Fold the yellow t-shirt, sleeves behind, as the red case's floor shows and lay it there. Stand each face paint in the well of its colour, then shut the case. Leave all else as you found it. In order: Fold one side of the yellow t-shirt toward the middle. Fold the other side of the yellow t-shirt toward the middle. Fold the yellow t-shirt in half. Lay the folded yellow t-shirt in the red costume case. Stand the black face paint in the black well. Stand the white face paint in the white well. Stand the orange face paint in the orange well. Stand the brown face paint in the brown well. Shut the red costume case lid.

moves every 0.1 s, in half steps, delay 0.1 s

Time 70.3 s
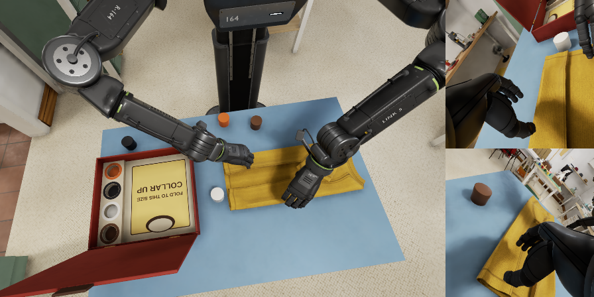C567 R503668315500600500599500513047t513510604i518569605m503569605r489569602l476571591e424582332 L540661287500600500563499577046t512490604i518432605m503431605r489431602l477430592e606576343

R501504504 L451500498500538500500e470524486
L451502500500538502500e472528488
R499502504 L451502500500538502500
R500504502 L453504502500536502500
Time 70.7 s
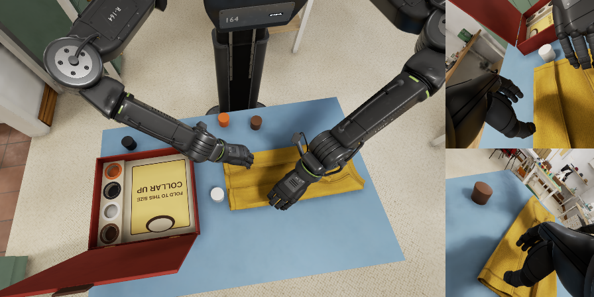C567 R503669315500600500599500513047t513510604i518569605m503569605r489569602l476571591e424583332 L532661286501600500579499561046t512490604i518432605m503431605r489431602l477430592e601578340

L453506502500536500500
R502502502 L455508501500534500500
R502502502 L457508501498534500500
L459510502498532502500
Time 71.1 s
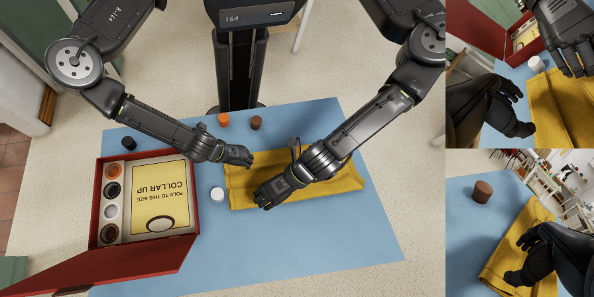C567 R503670315500600500599500513047t513510604i518569605m503569605r489569602l476571591e424583332 L524662286500600501590499543046t512490604i518432605m503431605r489431602l477430592e596585338

R499502504 L461512502498530502500
R499502504 L461514502500528500500
L463514502500524500500
R502502502 L465516501500520500500
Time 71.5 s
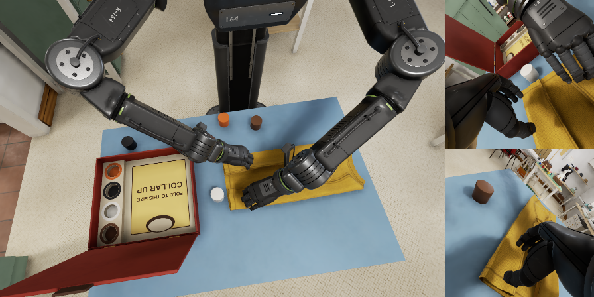C567 R503671315500600500599500513047t513510604i518569605m503569605r489569602l476571591e424583332 L516664286500600500597500526046t512490604i518432605m503431605r489431602l477430592e589592338

L467522501500516500500
R502502502 L471530502498512500500
L475534503498508500500
L483526503
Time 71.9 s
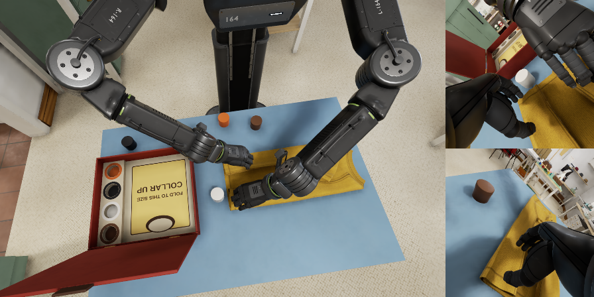C567 R503671315500600500599500513047t513510604i518569605m503569605r489569602l476571591e424584332 L510668286500600500599500515046t512490604i518432605m503431605r489431602l477430592e581597337

hold
hold
hold
hold
hold
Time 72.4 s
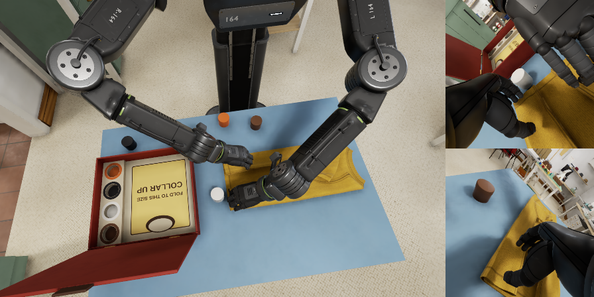C567 R503671315500600500599500513047t513510604i518569605m503569605r489569602l476571591e424584332 L508671286500600500599500513046t512490604i518432605m503431605r489431602l477430592e578600337

hold
R504498503 L504496503
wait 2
L502498502
hold
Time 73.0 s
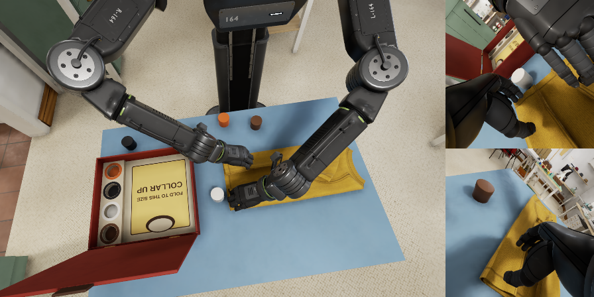C567 R503671315500600500599500513047t513510604i518569605m503569605r489569602l476571591e425584332 L508671286500600500599500513046t512490604i518432605m503431605r489431602l477430592e578600337

hold
R502504502 L502502502
R502508502 L501506504
R502512502 L501510504500500502500
R502512502500500498500 L501512506
R504514501 L501516506500500502500
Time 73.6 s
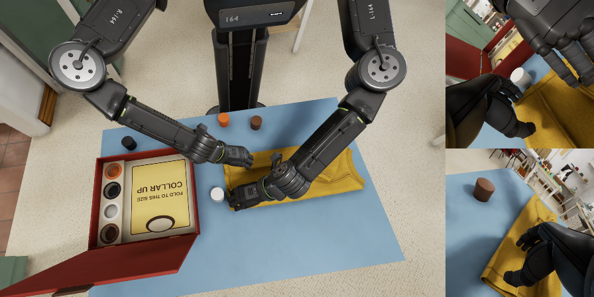C567 R503672315500600500599500513047t513510604i518569605m503569605r489569602l476571591e425585332 L508672286500600500599500513046t512490604i518432605m503431605r489431602l477430592e578601338

R504516501 L501518506500500502500
R504518501 L501516506
R502516500 L501514506500500502500
R502512502 L501512506500500502500e494508501
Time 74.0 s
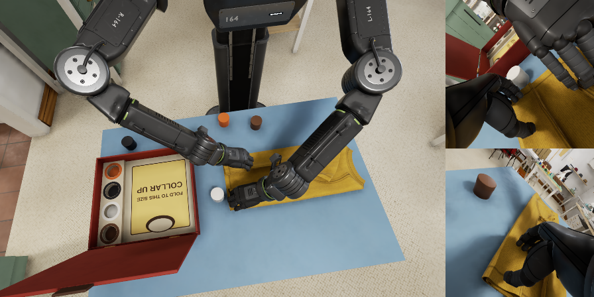C567 R504675315501600500599499513047t513510604i518569605m503569605r489569602l476571591e425588332 L508675286499600500599501513046t512490604i518432605m503431605r489431602l477430592e577603339

R502510502 L501510506e494506499
L501506504500500502500
hold
hold
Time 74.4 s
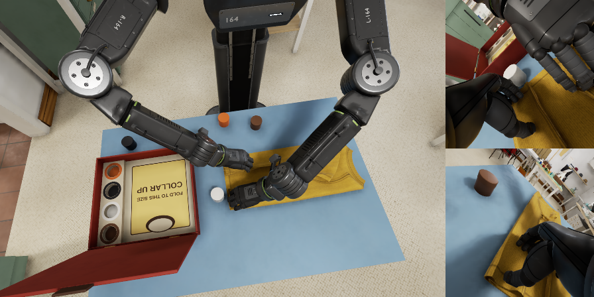C567 R504678315501600500599499513047t513510604i518569605m503569605r489569602l476571591e426590332 L508677287498600500599502513046t512490604i518432605m503431605r489431602l477430592e577604339

hold
R502500502 L502500502
R502504502 L502502502
R502506502 L502504502
R502506502 L502506502
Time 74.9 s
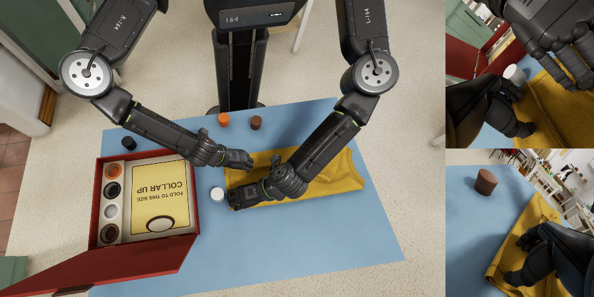C567 R504678315501600500599499513047t513510604i518569605m503569605r489569602l476571591e426590332 L508678287497600500599503513046t512490604i518432605m503431605r489431602l477430592e577604339

R502506502 L502506502
Ri500499500 L502508502i500499500
Rt500501501 L502506502
hold
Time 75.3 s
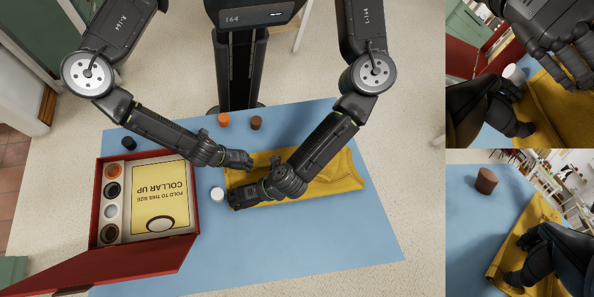C567 R504678315501600500599499513047t513509604i518569605m503568605r489569602l476571591e426590332 L508678287497600499599503513046t512490604i518432605m503431605r489431602l477430592e577605339

hold
Rt500502500m500501501 L500504502i500499501
Ri499500500
R500504502500500498500 Lt501501501m500500501
hold
L502506502
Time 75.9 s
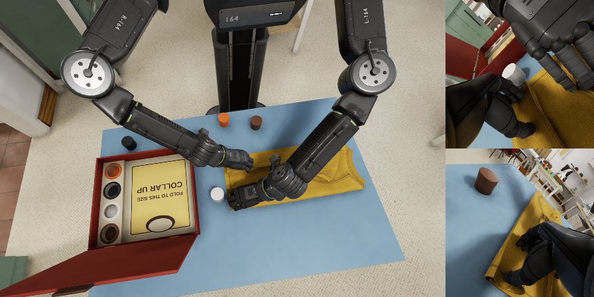C567 R504678315501600500599499513046t513509605i518569605m503568605r489569602l476571591e426590332 L508678287498600499599502513046t512490604i518432606m503431605r489431602l477430592e576605339

hold
R502504502 Lt501500500m500499500
hold
Rt500502500i501500500m500501500 L502506502i500498499
R502504502t500506500i501495500m500495500r500495500l500494500 L504506503t500496500i500504500m500505500r500505500l500505500
R505504503t500505500 L505504503t500495500i500505500
R507504504i500495500m500495500r500495500l500494500 L507504504m500505500r500505500l500505500
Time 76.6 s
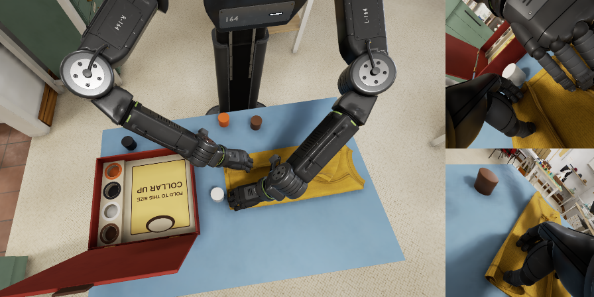C567 R504678315502600500599499513044t513511605i518567605m503567605r489567602l476568592e426591332 L508678287498600499599502513044t512490605i518433606m503433605r489433602l477432592e576605339

R509504504t500505500i500495500m500495500r500495500l501494500 L509506504i500506500m500505500r500505500l500505500
R509504504i500495500m500495500r500495500l501494500 L509506504t500495500i500506500m500505500r500505500l500505500
R509506504t500505500i500495500m500495500r500495500l500494500 L509504504i500506500m500505500r500505500l500505500
R509504504t500505500i500495500m500495500r500495500l500495500 L511504504t500495500i500507500m500505500r500505500l500505500
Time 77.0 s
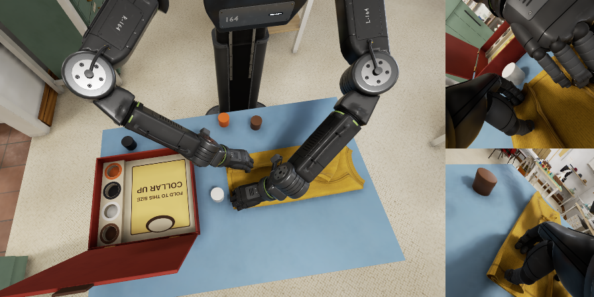C567 R505678315501600500599499513036t512513605i518561605m504561605r490561602l477560592e427590332 L509678287498600499599503513034t512486605i518439606m503439605r489439602l476438592e578605339

R507504504t500506500i500495500m500495500r500494500l500495500 L512506502t501495500i500507500m500505500r500505500l500505500
R509506504i500494500m500495500r500494500l500495500 L512506502t501495500i500507500m500505500r500505500l500505500
R509506504t501507500i500494500m500495500r500494500l500495500 L509506504t500495500i500508499m500505500r500505500l501506500
R509504504t501507500i500494500m500495500r500494500l500495500 L509506504t500495500i500508499m500505500r500505500l501506500
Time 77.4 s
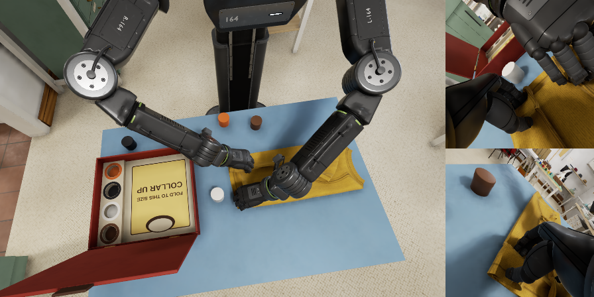C567 R507678315501600500599499513028t512515605i518556606m504555605r489555602l477554592e428590331 L511678287497600499599503513023t512480605i518445606m503445605r489445602l476444592e579605339

R507504504t501508500i500494500m500495500r500494500l500495500 L509504504t500495500i500508499m500505500r500505500l500506500
R509506504t501508500i500493500m500495500r500494500l500495500 L512504502t501494500m500505500r500505500l500505500
R509506504t500509499i500493499m500494499r500494499l500495500 L512506502t501494500i500506500m500505500r500505500l500505500
R509506506t500510499i500492499m500494500r500493499l500495500 L512506502t500494500i500506500m500505500r500505500l500506500
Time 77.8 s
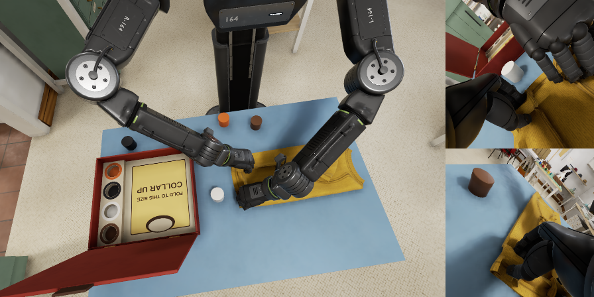C567 R508678315501600500599499513017t512520605i518549606m504550606r489548603l477548592e429590331 L512678287497600499599503513012t512475605i518451606m503450605r489451602l477451592e580605340

R507504506t501504499i500493499m500495500r500494499l500495500 L509506504t500494500i500508499m500506500r500505500l500506500
R505504503m500495500r500495500l500495500 L507506504t500493500i500503499m500506500r500506500l500506500
Ri499494499m500494500r500495500l501495500 Lt500493499m500507499r500506500
Rm500494500 Lt501491497i499508497m500504498r500506500
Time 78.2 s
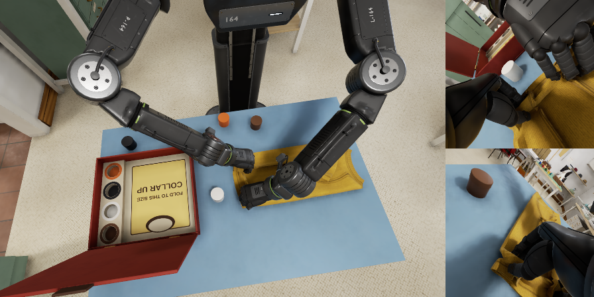C567 R509678316502600500599499513009t512522605i518543606m504544606r489542602l476542592e430590330 L513678288497600499599503513006t512472606i518453607m503454607r489457603l476458592e581605340

R501506504i500496499m500494500 Lt502478491i498516494m501507496
Rt502517496i499494498m500497498 L504504503t504467484i498522491m501510495
Rt503530489i498488494m501494495 L504504503t505464481i498523489m501511494
Rt505539483i498483491m501491494 Li499523489
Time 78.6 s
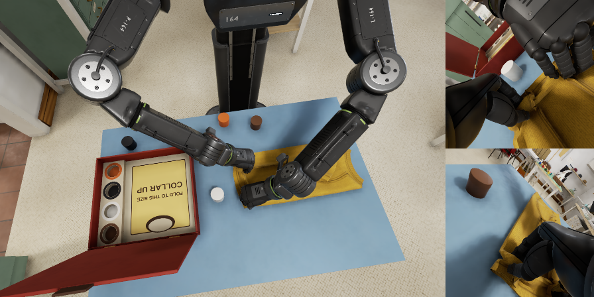C567 R509678316502600500599498513005t512523605i518540605m503540606r489539602l477540592e430590330 L513678288497600499599503513002t512470605i517455606m503455606r489460603l477460592e582605340

R500504502t505537483 Lr501502499
hold
Rt505536482i497481490m501489494
Rm501488494
Rt505536482
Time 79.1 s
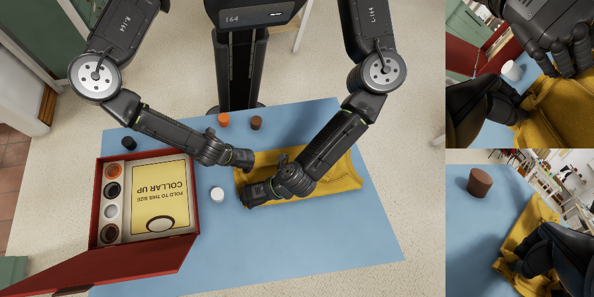C567 R509678316502600500599498513003t512526605i518541605m503542606r489539602l477539592e430590330 L513678288497600499599503513002t512470605i518455606m503455606r489460603l477460592e582605340

Ri497480489
hold
Rm501488493
Rt505537482
hold
R501494504502500502500 L504494501
R503480505501500504500 L504480501502500502500
R507466504501500506500 L508466502501500504500
R511456504501500506500m501487493 L512456502499500506500
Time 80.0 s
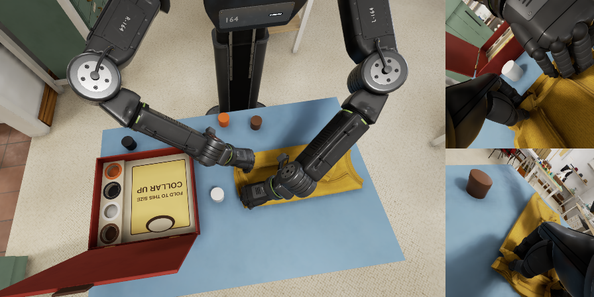C567 R509677316501600500599499513003t512526605i518542605m504542606r489539602l477539592e430589330 L513677288497600500599503513002t512469605i518455606m503455606r489460603l477460592e582604340

R517454506499500506500 L515454505499500506500
R519454508499500506500 L520454504499500506500
R523458507499500506500e526454485 L521456506499500506500
R525458505501500506500e525462487 L525458505499500506500
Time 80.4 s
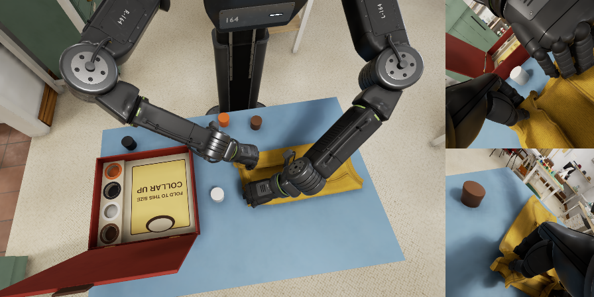C567 R511670316497600500599503513003t512526605i518542605m503542607r489539603l477539592e432582328 L515670288494600499599506513002t512469605i518455606m503455606r489460603l477460592e588601340

R531460506501500506500e525476489 L529460506499500506500m501512494
R533460507501500506500e520486492 L533460507501500506500
R537464508499500506500e527484489 L535462507501500506500
R539464508499500506500e535480489 L537464508
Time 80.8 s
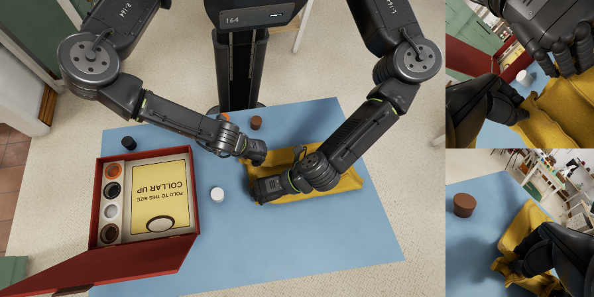C567 R516663317493600500599507513003t512526605i518541605m503542607r489539602l477539592e436576326 L520663288490600499599510513002t512469605i518455606m502455606r489460603l477460592e595598341

R543468509499500506500 L542468507499500506500
R545468509499500506500 L543468507
R547470510499500506500 L547472508499500506500e539488518
R549472510499500506500 L549474510499500506500
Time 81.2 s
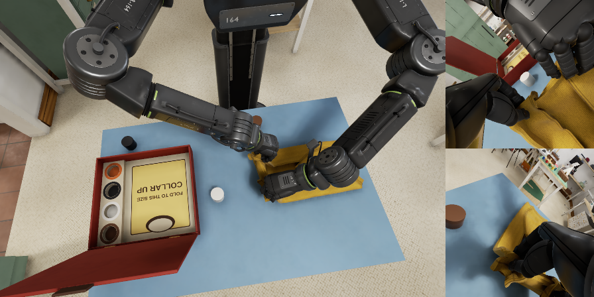C567 R523657317490599499599510513003t512526605i518541605m503541607r489539602l477539592e442572324 L527657289487599498598513513002t512469605i518455606m502455606r489460603l477460592e603596344

R551476509499500506500 L549476510501500506500
R553480509499500506500 L551478511501500506500
R553482509499500506500 L553480509
R555484511499500506500 L555484509499500504500
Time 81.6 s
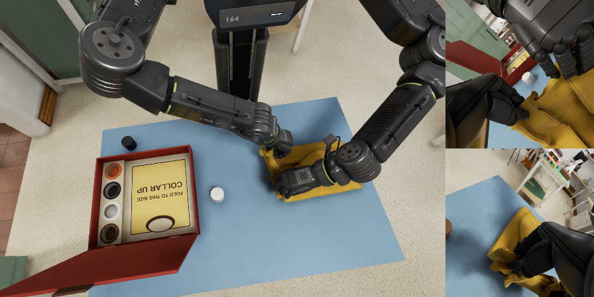C567 R531653319486599499598514513003t512526605i518541605m503541607r489539602l477539592e451569322 L535653290484599498598516513001t512469605i518455606m502455606r489460603l477460592e610594348

R555486509499500506500 L555486509499500506500
R555490511499500506500e552514496 L555490509
R555492509499500506500 L555494509499500506500e528502524
R555496509 L555496509
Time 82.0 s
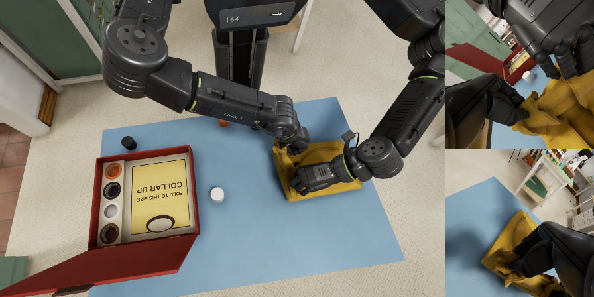C567 R541651320482598498597518513003t512526605i518541605m503541606r489539602l477539592e461568321 L545650291481598497597519513001t512469605i518455606m502455606r489460603l477460592e616594353

R543496507499500504500 L541498509499502504500
L524498505
L505498503
hold
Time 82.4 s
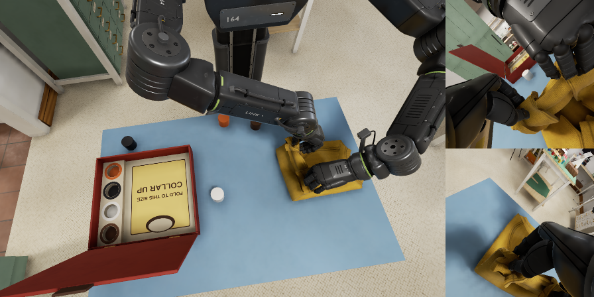C567 R549650321479598498597521513003t512526605i518541605m503541606r489539602l477539592e469570321 L553650293478598497597522513001t512469605i518455606m502455606r489460603l477460592e620594357

hold
R497500504
hold
hold
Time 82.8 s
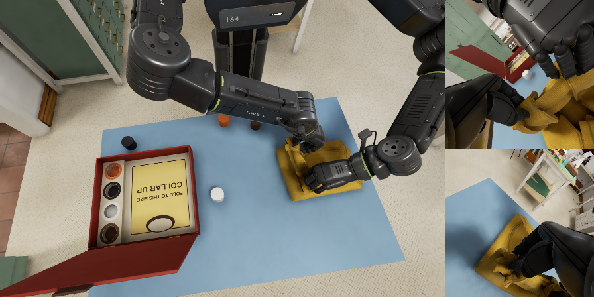C567 R549650321479598498597521513003t512526605i518541605m503541606r489539602l477539592e469570321 L553650293478598497597522512001t512469605i518455606m502455606r489460603l477460592e620594357

L496498501
hold
hold
hold
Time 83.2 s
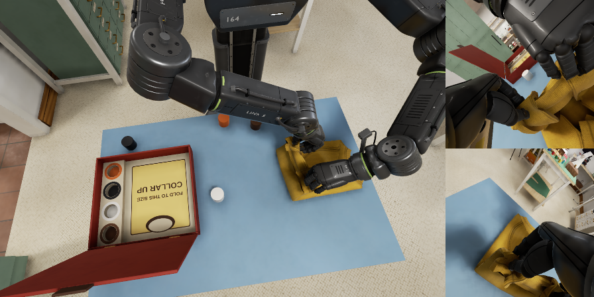C567 R549650321479598498597521513003t512526605i518541605m503541606r489539602l477539592e469570321 L553650293478598497597522512001t512469605i518455606m502455606r489460603l477460592e620594356

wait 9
R518500504500500502500 L517500506500500502500
R535502507499500504500 L535502507499500504500
R551504511499500506500 L551506511499498506500
R555506511499500506500 L553508511499500506500
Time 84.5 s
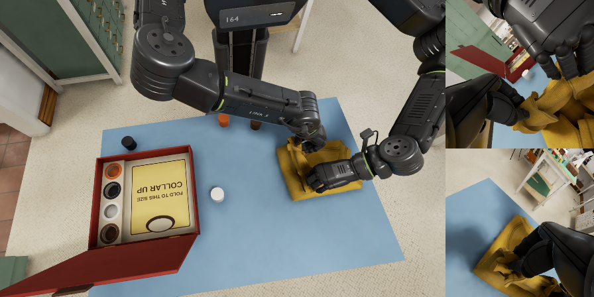C567 R551650321479598498597521513003t512526605i518541605m503541606r489539602l477539592e472571321 L555650293478597497597523512001t512469605i518455606m502455606r489460603l477460592e621595358

R553510511499500506500 L553510511499500506500
R549512508e549538510 L549512508e510510512
R545516507499500504500e545550511 L547514508501500504500e509506514
R543518509497500505500e540556512 L543518507499500504500e507508514
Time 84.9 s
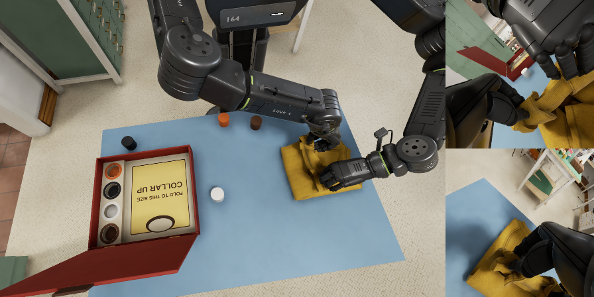C567 R561652323475597497596525513003t512526605i518541605m503541606r489539602l477539592e482574323 L564652294474597497596526513001t512469605i518455606m502455606r489460603l477460592e625597362

R541520509497500505500e541556517 L541520509499500506500e505512513
R539522508497500505500e543554519 L539522508499500506500
R537524508499500506500e540554523 L537522508
R533526507499500506500e542552525 L533524507499500504500
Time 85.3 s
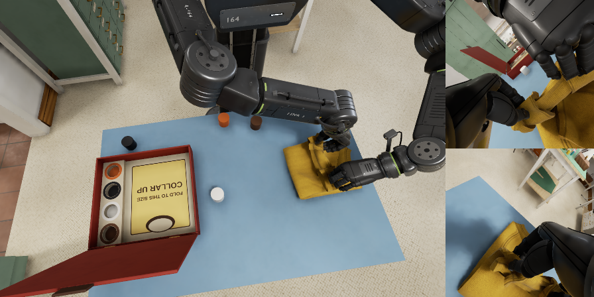C567 R569656323472596497595529513003t512526605i518541605m503541606r489539602l477539592e489583325 L572656295471596496595529512001t512469605i518455606m502455606r489460603l477460592e626598365

R529528506499500506500e541550527 L529526506499500504500
R527530506e537548528 L527530506499500506500
R523530507499500506500e532548531 L524530505499500506500
R521532506e534546532 L519532506
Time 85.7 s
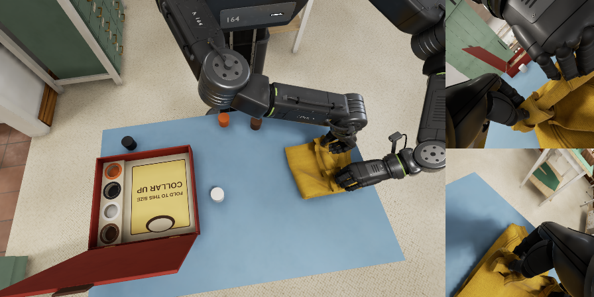C567 R574661324468595496594532513003t512526605i518541605m503541606r489539602l477539592e495592330 L578660296468595496594532512001t512469605i518455606m502455606r489460603l477460592e626601366

R515532505499500506500e534542532 L515532505499500504500
R511534504497500505500e530542533 L513534505499500504500
R507534504497500505500e526540532 L510534502499500506500
R504534503497500505500e524536532 L505532503
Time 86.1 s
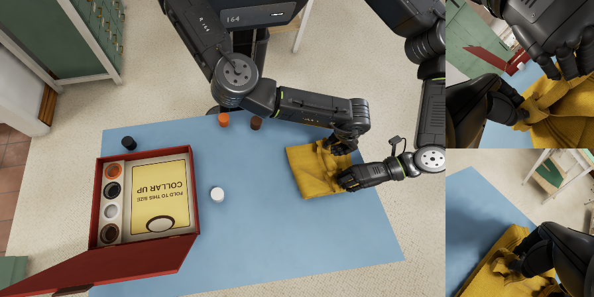C567 R578666325465594496593535513003t512526605i518541605m503541606r489539602l477539592e501599335 L581666296465594496593535512001t512469605i518455606m502455606r489460603l477460592e624604366

R502522502e518524522 L502522502
R499510504
L497502504500500500500
hold
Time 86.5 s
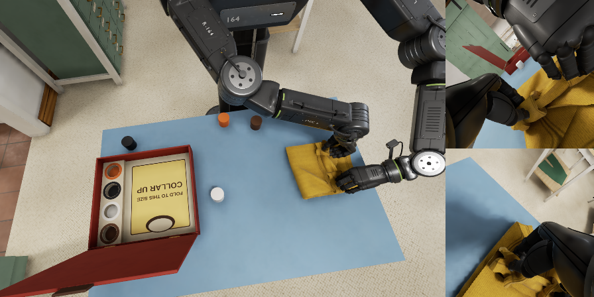C567 R579671325463593495592538512003t512526605i518541605m503541606r489539602l477539592e503604339 L582671296463593495592537512001t512469605i518455606m502455606r489460603l477460592e622607365

hold
hold
L498498502
R496498501
R494498501 L496496501
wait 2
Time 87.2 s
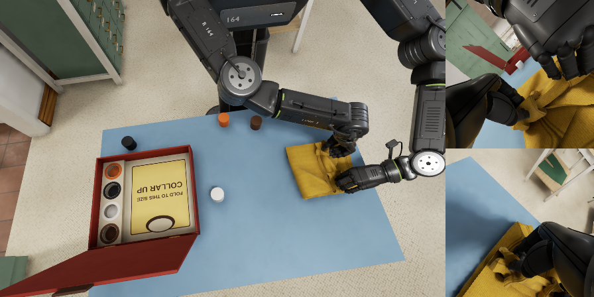C567 R579671325463593495592538512003t512526605i518541605m503541606r489539602l477539592e503604339 L582671297463593496592537512001t512469605i518455606m502455606r489460603l477460592e622607365

L498498502
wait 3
R498498502500500498500t504533485i497484492m501491495r500502500l499503501 Lt504470484i498519491m502509495r500499500l499498500
R498496502501500496500t502515494i500502499m500507499r499510501l496512502 L500498502501500496500t502489495i499500499m501495498r499488501l497489502
R498496502501500494500t500491499i500522501m500525501r498527501l498527501 L500496502501500494500t501514500i500480501m500480499r499476501l498474501
